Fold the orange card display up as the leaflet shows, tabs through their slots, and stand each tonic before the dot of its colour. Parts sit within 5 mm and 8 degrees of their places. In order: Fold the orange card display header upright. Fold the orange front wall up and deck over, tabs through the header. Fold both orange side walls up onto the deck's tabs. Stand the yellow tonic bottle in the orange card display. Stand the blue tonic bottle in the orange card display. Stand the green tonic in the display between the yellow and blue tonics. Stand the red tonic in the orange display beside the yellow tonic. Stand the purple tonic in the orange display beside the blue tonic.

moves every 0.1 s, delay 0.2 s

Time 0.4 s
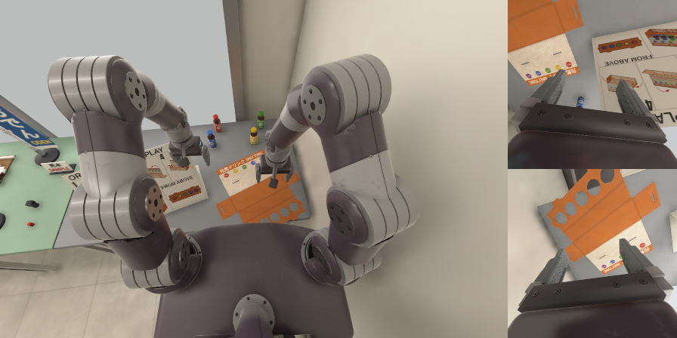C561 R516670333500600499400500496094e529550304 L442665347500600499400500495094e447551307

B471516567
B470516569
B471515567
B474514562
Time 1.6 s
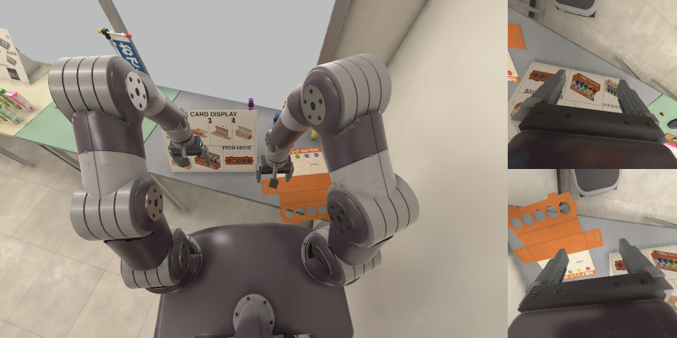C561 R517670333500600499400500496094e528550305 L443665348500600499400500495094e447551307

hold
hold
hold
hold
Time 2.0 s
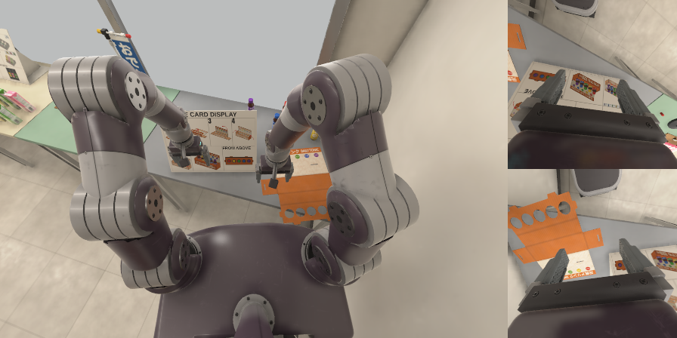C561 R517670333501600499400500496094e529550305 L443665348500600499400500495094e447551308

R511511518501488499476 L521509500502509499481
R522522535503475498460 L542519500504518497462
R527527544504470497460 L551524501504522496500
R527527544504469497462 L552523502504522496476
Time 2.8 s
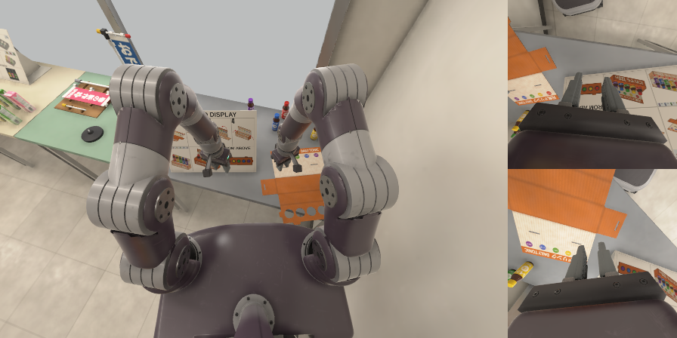C561 R531687359503600506422506438000e535567325 L472680349509599506408505540018e461560314

R526526544504472497500 L551523501504522495500
R526526544504474497500 L551523501504522495500
R525526544504475497500 L551522501505521496500
R525525543504475497500 L550522501505519496500
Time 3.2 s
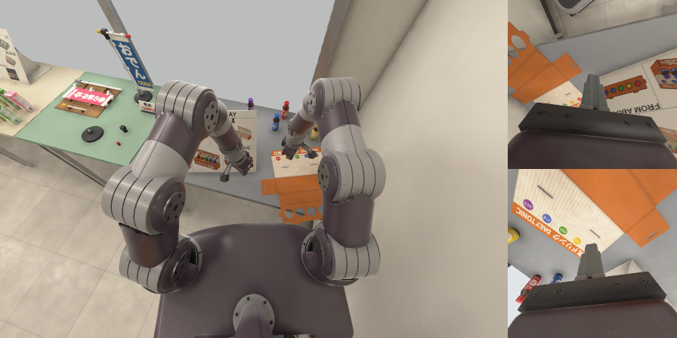C561 R540697376502599511450510414000e540577334 L491689350516598508424507564000e470568316

R525525543504475497500 L550522500504518496500
R525526543504475497500 L550522500503518496500
R525526544504475498500 L550522501504518496500
R523524541504477498500 L551522501504518495500
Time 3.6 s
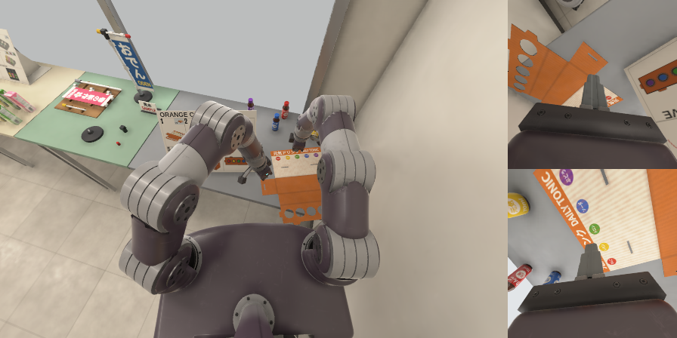C561 R551709395500599515484515402000e547595341 L512699351522597508445506583000e481580317

R514514524503486498500 L551522501504518495500
R504504508502495499500 L550522500504518496500
L549522499504518496500
L545521500504517496500
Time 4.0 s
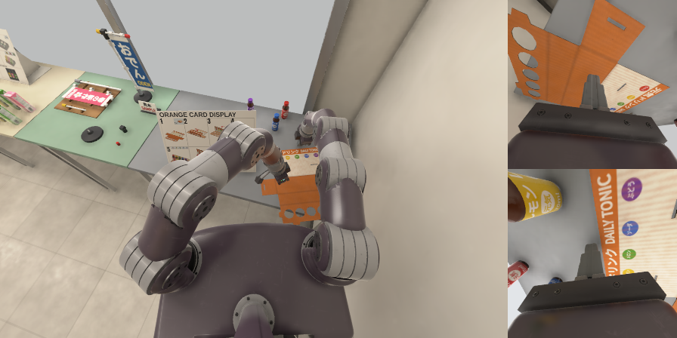C561 R558717408497598518510518402000e553616344 L536710351530595506472503596000e494598316

L528513500503511497500
R500499499 L511504500
hold
L499498499
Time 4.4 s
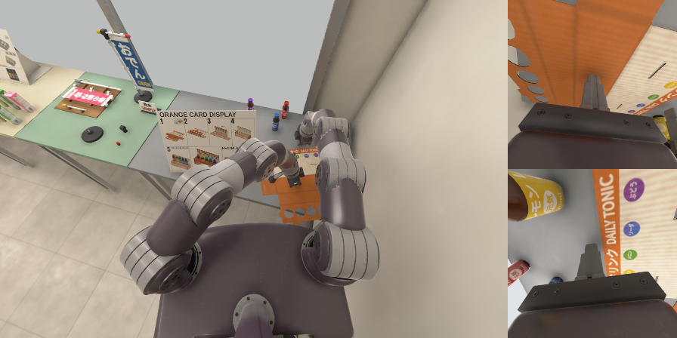C561 R558717409498598519511519402000e553616344 L548716352533594504489500599000e499609316

hold
hold
R499498498 L499499499
L499498498
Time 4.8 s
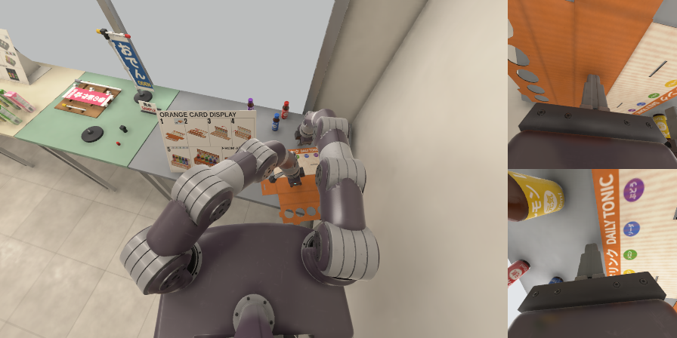C561 R558717409498598519511519402000e553616344 L549716352534594504488500599000e499609316

R498498498
hold
hold
hold
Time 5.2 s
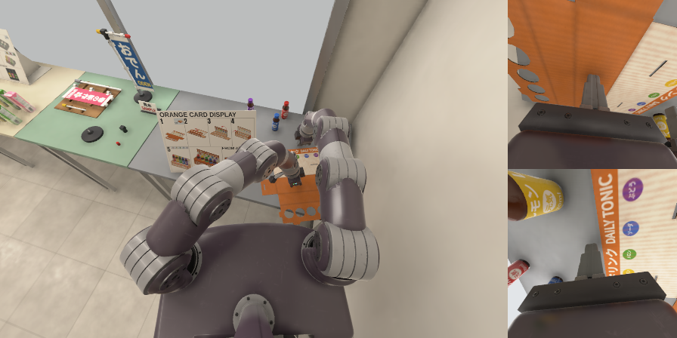C561 R558717408498598519511519402000e553615344 L549716352534594504488500599000e499608316

R499504498 L498503502
R499510498501499500500 L496506504
R499511497 L497507503
R499507496 L498506501
R499503493 L499505500
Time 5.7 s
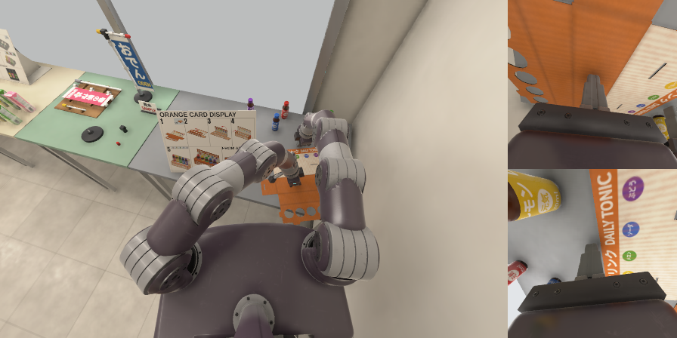C561 R558719408497598519511519403000e553618344 L548718353534594504489500599000e499610316

R500501491 L499505500
R500500493
R500499496
R500496496
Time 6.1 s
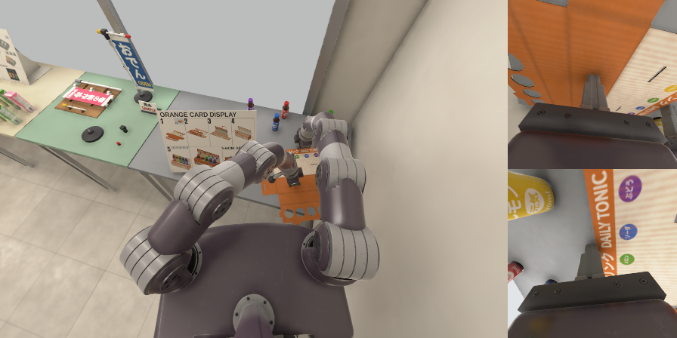C561 R558721407497598520511520403000e554617344 L548719354534594504489500599000e499612317

R499493496
R499488495 L499505500
R499484495
R500479493
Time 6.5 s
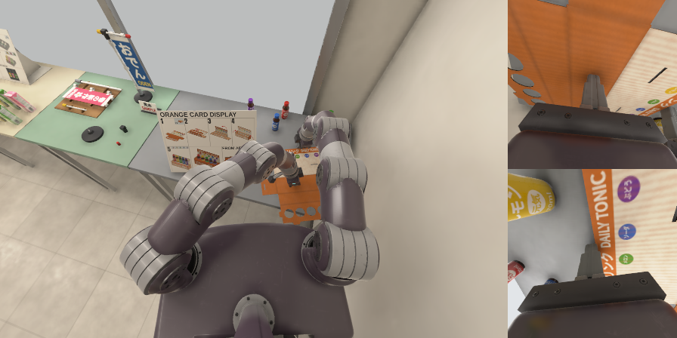C561 R558720407497598521511521403000e554615344 L548719354534594503489500599000e499612317

R500475491
R500473488
R500473485498500500500
R501473483
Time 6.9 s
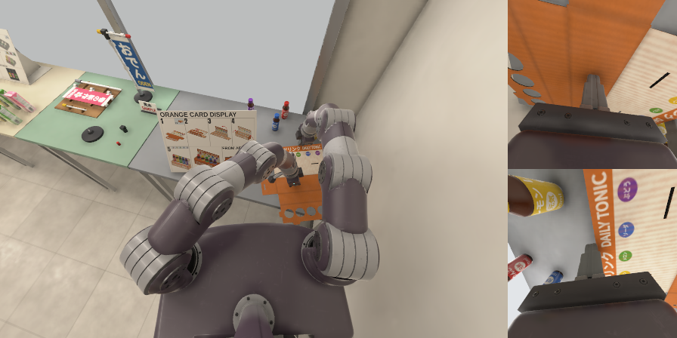C561 R558709405498598521511521403000e554603343 L548719354534594503489501599000e499612317

R501475484
R500484493
R498494503498500500531
R499506503495500499500
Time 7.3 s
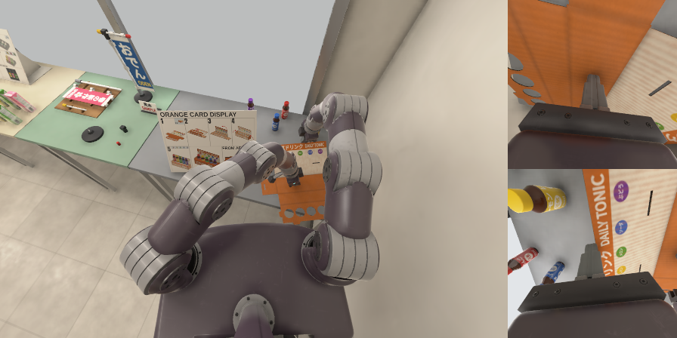C561 R559699401498598521511521403000e554593341 L548719354534594504489500599000e499612318

R500518491490500499540
R500525481488500499535
R501519487490500499537
R501518488489500499500
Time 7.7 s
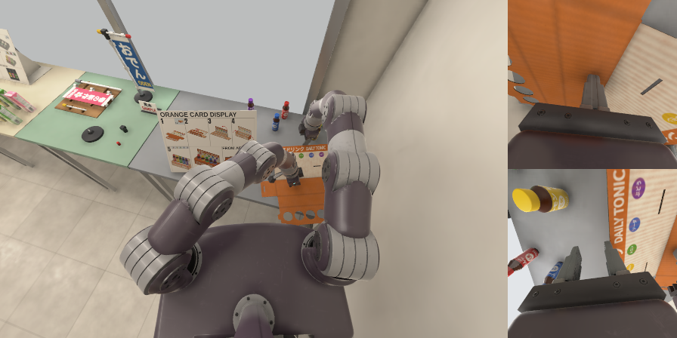C561 R559701400499599513511513402057e554596342 L548719354534594504489500599000e499612317

R500517489490500499500
R500510493494500499500
hold
hold
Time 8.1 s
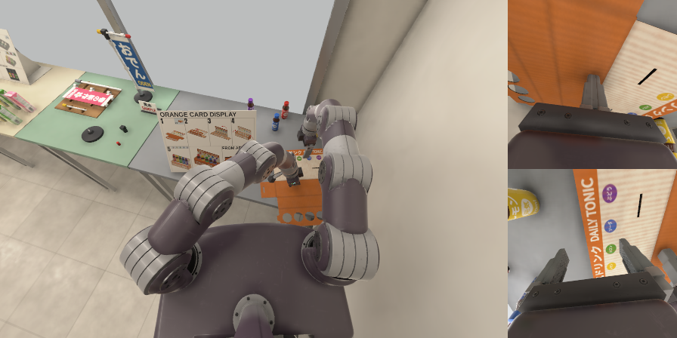C561 R559709395500600498511498401094e553606344 L548719354534594504488500599000e499612318

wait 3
R499500500
R499501501
hold
R500499500
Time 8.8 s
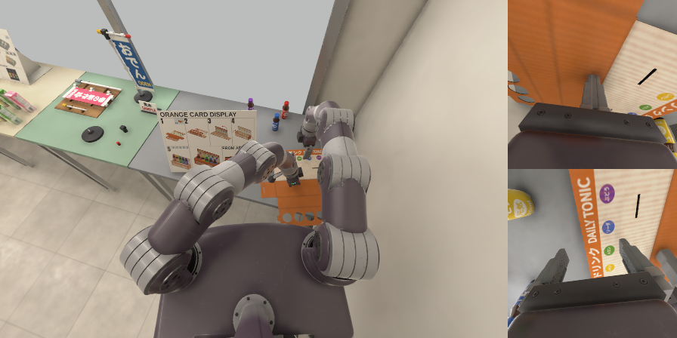C561 R559710395500600496511496401094e553608345 L548719354534594504489500599000e499612318

hold
hold
R501501493500501500500 L499500499500503500500
R502503486500502500500 L499496497500505500500
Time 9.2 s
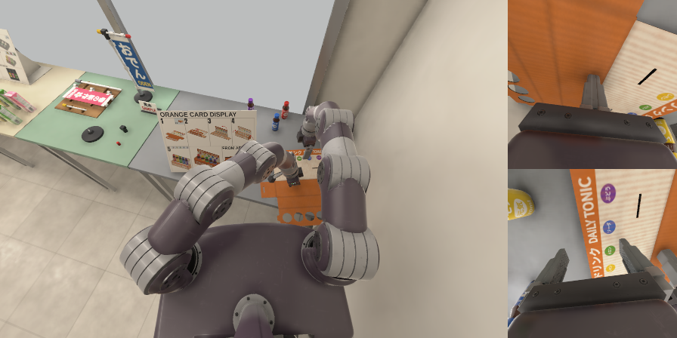C561 R559710395500600496511496401094e553608345 L548719354534594504489500599000e499612318

R502503483500503500500 L498495488
R501503483500503500500 L497497479
R500508487500502500500 L497503483
R500514492 L498508492
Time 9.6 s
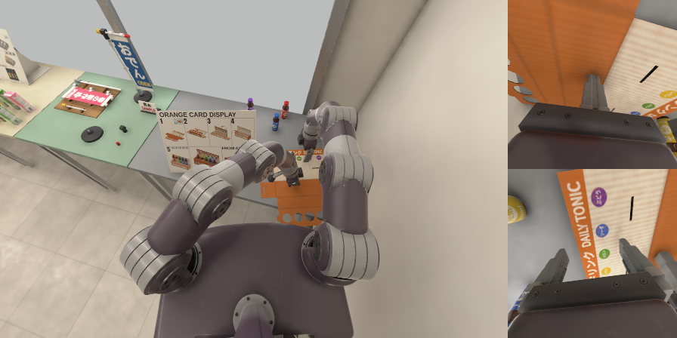C561 R560712389500600496508496400094e554604342 L547718350534594502493500600000e499609315

R500512494 L499507499
R500505493 L499506499
R500496494
R500491493
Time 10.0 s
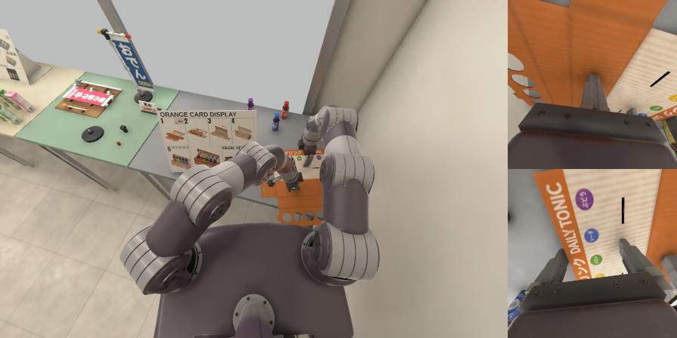C561 R561716387500600496507496400094e555607344 L548719348534594503493500600000e499610315

R501482489
R501474486
R501471482
R500472481
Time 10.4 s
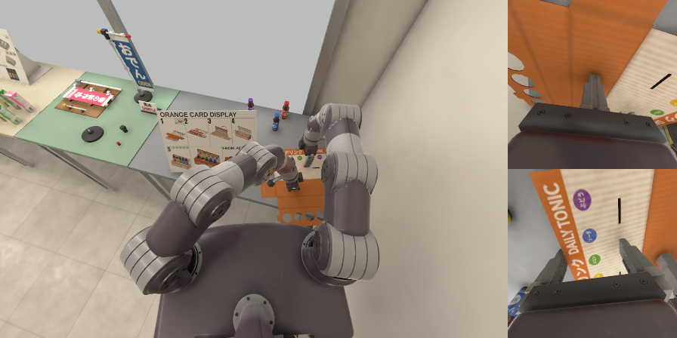C561 R561710385500600498507498400094e555597342 L548719348534594502493500600000e500610315

R501474479 L499506499500500500500
R501475477
R501475474
R501477472498500500478
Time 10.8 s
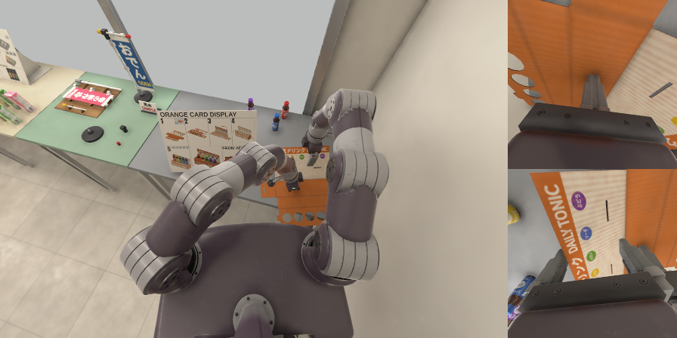C561 R562700379500600498507498400094e555587339 L548719348534594502493500600000e499610315

R501482476495500500500
R501487483492500499460
R500491491490500499470
R499493496490500499461
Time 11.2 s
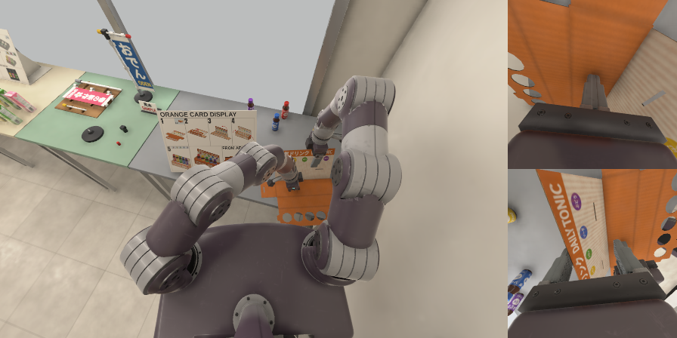C561 R562690370500600496507496400073e556575333 L548719348534594502493500600000e499610316

R499495500490500499500
R499497501491500500494
R499498502494500500500
R500500501497500500495
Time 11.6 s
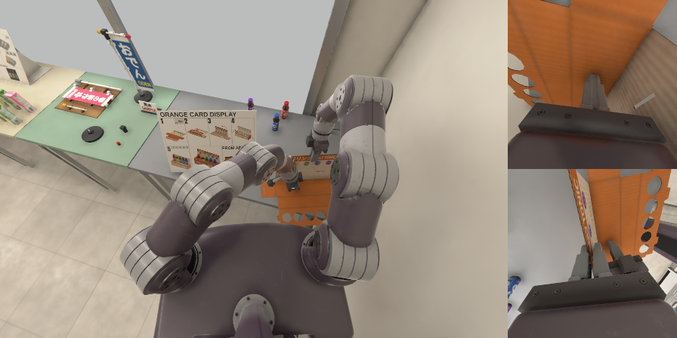C561 R562687367502598480507480402004e555578335 L548719348534594502493500600000e499610315

R500500501
hold
hold
L499499499
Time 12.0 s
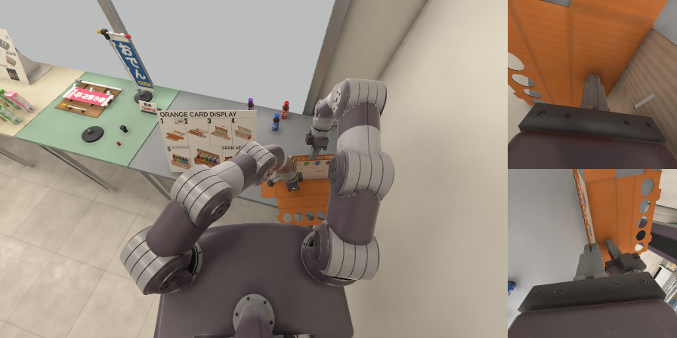C561 R562687368502597475506475403001e555580336 L548719348534594502493500600000e499610315

R499500501 L498492497
R495500501 L496487487499499503500
R490499502 L493486475499498507500
R484499503 L488491464497498510500
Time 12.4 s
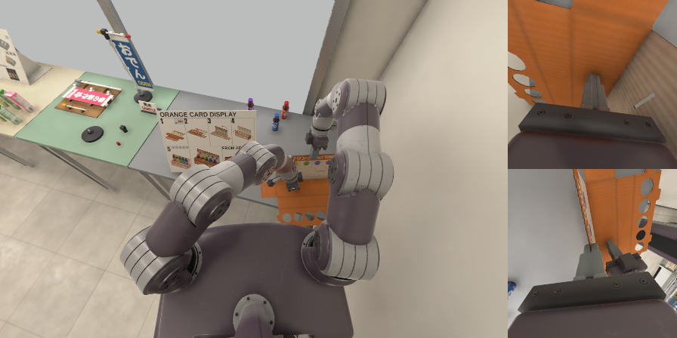C561 R562687368502597475506475403001e554580336 L547717347534594502493500600000e499606313

R478499506501499500500 L485497457495500511500
R474500508501499500500 L484500455495501512500
R473500508 L484500455495501513500
R474500507501499500500 L484500455494501513500
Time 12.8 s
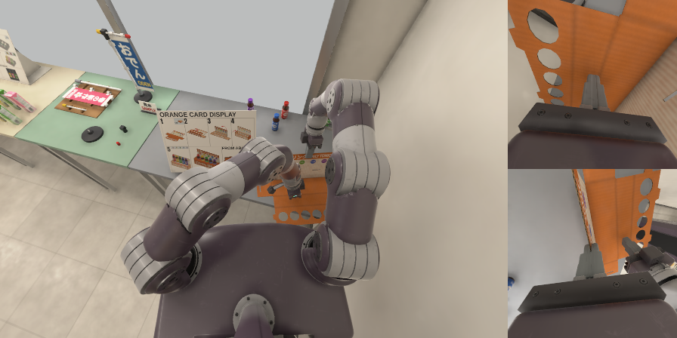C561 R556687370502597475507475404001e550581337 L543714334522598499491503600000e503599310

R477499507 L485501455494500512500
R482499505 L491504458496500508500
R487500503 L496506464
R493503501 L499505479
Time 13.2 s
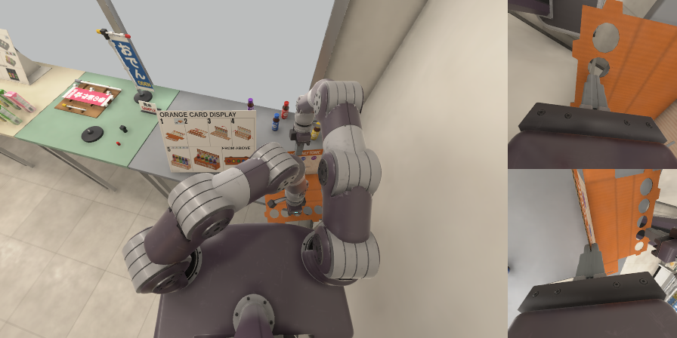C561 R546687373503597475509475404001e544583338 L537715315504599491491509599000e509595302

R498506499 L500501493
R499505498501500500500 L499500499
hold
hold
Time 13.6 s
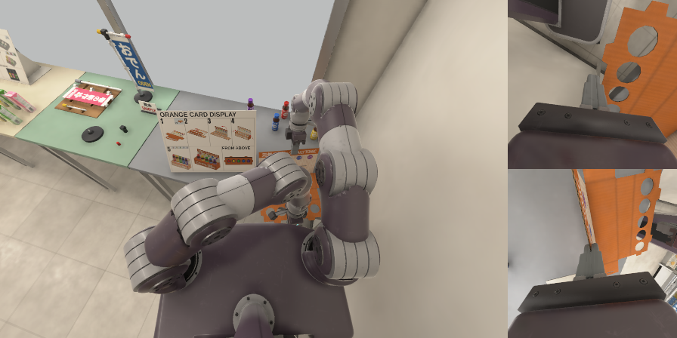C561 R542687375503597475509475404001e542584339 L536717306501599490491510599000e512596298

hold
L499508501
L499515503
L499511506
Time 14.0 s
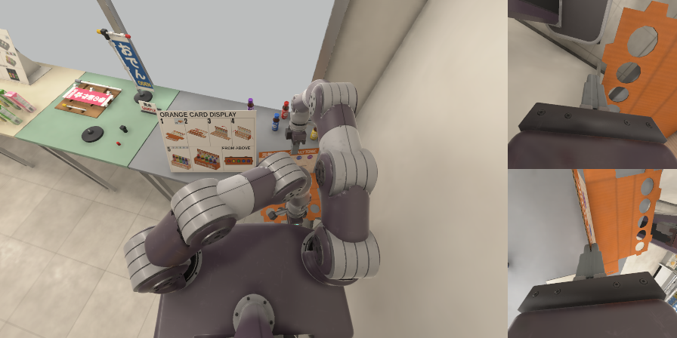C561 R542687375503597475509475404001e542584339 L536717306501599489490511599000e512596298

L499501507
L499496505
L500493502
L500488502
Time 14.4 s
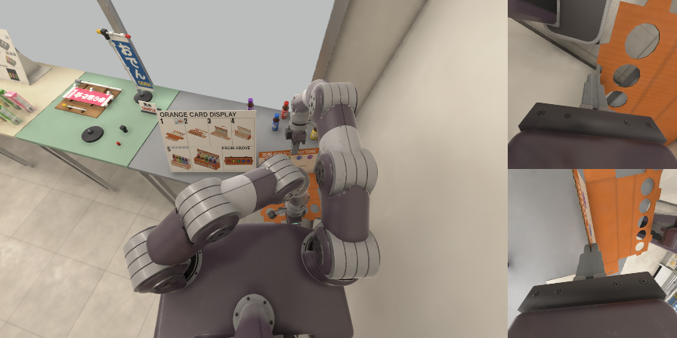C561 R542687375503597475509475404001e542584339 L536721308501599489491511599000e512600299

L500484503501500500500
L499479504
L499475506
L499473509
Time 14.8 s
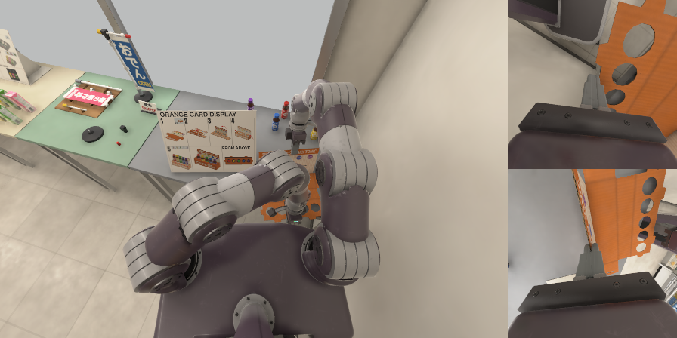C561 R542687375502597475509475404001e542584339 L536716309501599489490511599000e511594300

L499473512
L499473516
L499476516
L500487505
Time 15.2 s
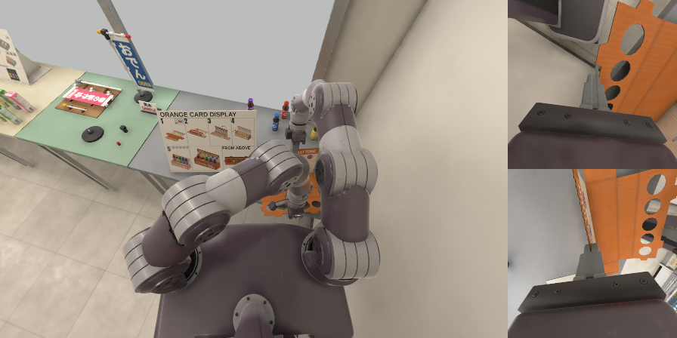C561 R542687375502597475509475404001e542584339 L536706312501599489491511599000e508588300

L501500491
Re500502501 L501513484e504510491
Re500502502 L501522482e504519490
Re500501502 L501526482e506522491
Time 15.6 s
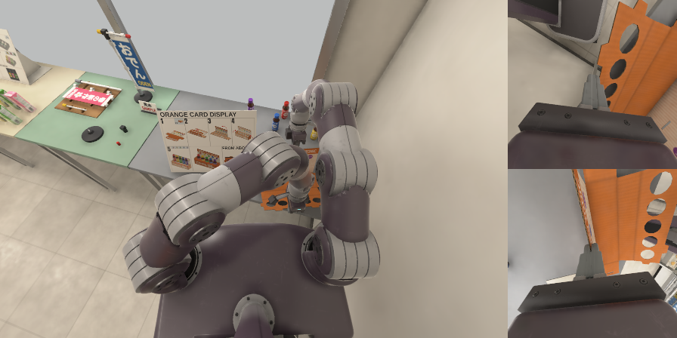C561 R542687375503597475509475404001e542584339 L536702313501599489490511599000e507585299

L500524484
L500515490
hold
hold
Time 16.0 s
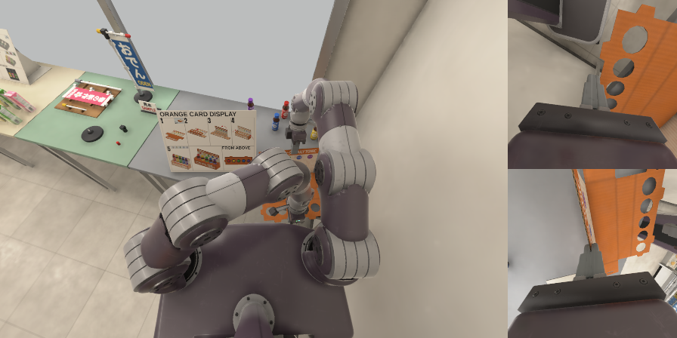C561 R542687375503597475509475404001e542583339 L537711307501599490490510599000e509592296

L499499499
L499501499
L499508500
L499515502
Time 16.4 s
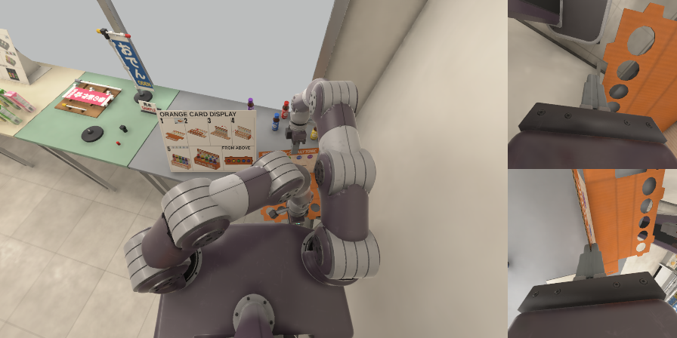C561 R542687375503597475509475404001e542583339 L537712306501599490491510599000e510593296

L499519502
L498518502
L498511505
L499502507
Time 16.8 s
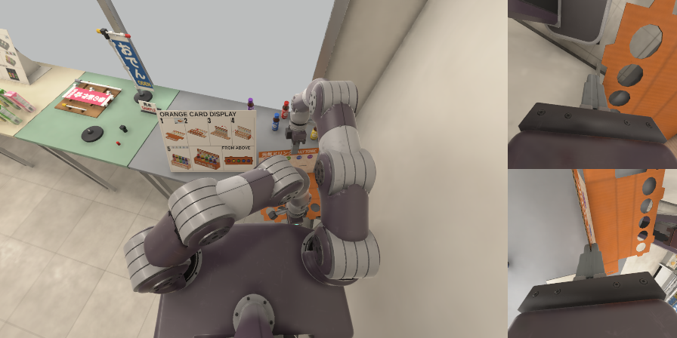C561 R542687375503597475509475404001e542583339 L536719307501599490491511599000e511598297

L499491506
L499483505
L499478508499500500500
L499475511497500499500
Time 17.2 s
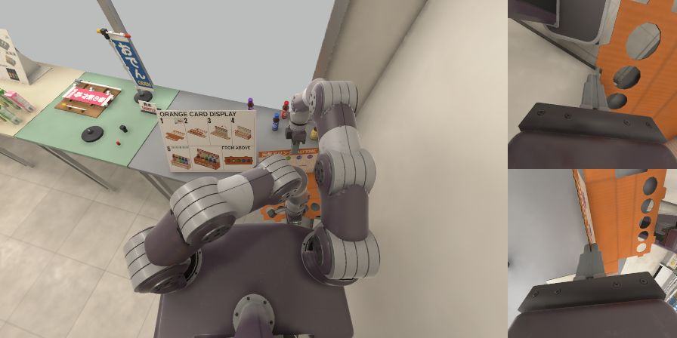C561 R542687375502597476509475403001e542583339 L536718309501599489491511599000e510598299

L499473515497500499500
L498473519498500500500
L498475525500500500500
L497479529503500500500
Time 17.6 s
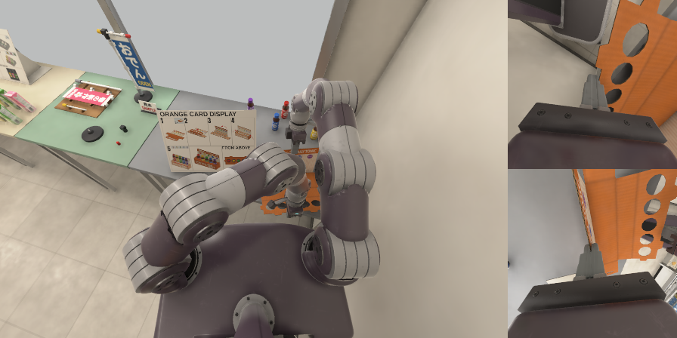C561 R542687375502597476509476403001e542583340 L536708313501599485491515598000e507592301

L497486535509499500500
L497493537514499501510
L497501533518500502509
L497507527519500502535
